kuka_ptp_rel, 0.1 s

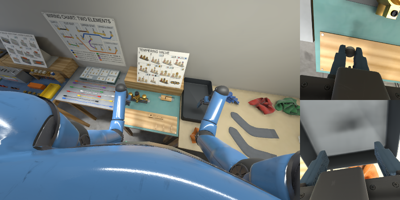R joints 18 20 87 0 -107 -18, 531 -360 142, 0 0 -100, 0 -100 0, 94. L joints 10 6 98 0 -104 -10, 464 287 95, 0 0 -100, 0 -100 0, 19. Torso joints 758. Base. Head 11 60. Camera 96 13 882, 49 9 -87, 19 -98 0

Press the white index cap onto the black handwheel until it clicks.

R: PTP_REL {A1 -0.01, A2 0.02, A3 -0.05, A4 0.00, A5 0.02, A6 0.01}
L: PTP_REL {A1 -1.52, A2 2.80, A3 -1.81, A4 0.00, A5 -1.00, A6 1.52}
L: GRIP(9.6)
